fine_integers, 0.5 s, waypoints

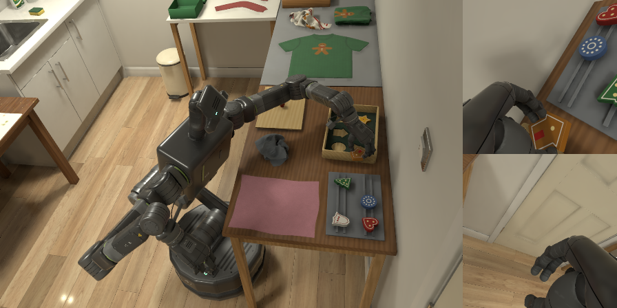R 388 -389 190, 0 0 -100, 100 8 0, 25, tips 15 26 125, 24 67 126, 6 67 125, -10 40 66, -21 39 59. L 598 346 85, 0 0 -100, -99 14 0, 40, tips 15 -18 125, 23 -72 126, 6 -73 125, -10 -43 56, -22 -42 51. Base. Camera 889 -725 1232, -47 52 -72, 82 55 -14
38777,-38928,18969,21307,23081,-45,2545,1513,2648,12496,2381,6707,12562,597,6681,12487,-1009,4005,6564,-2100,3904,5923,59835,34581,8452,-20578,23698,19,3950,1537,-1834,12451,2314,-7221,12559,640,-7348,12536,-1045,-4330,5566,-2205,-4163,5060,0,0,0

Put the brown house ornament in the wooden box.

38782,-38912,18949,21314,23082,-43,2553,1519,2732,12414,2380,6710,12570,599,6751,12546,-1016,4017,6544,-2142,3903,6011,55909,38588,8408,-26684,16552,50,2545,1630,-3251,12221,2262,-6570,12442,559,-6668,12355,-1026,-4309,5555,-2137,-4066,5118,4,18,-7
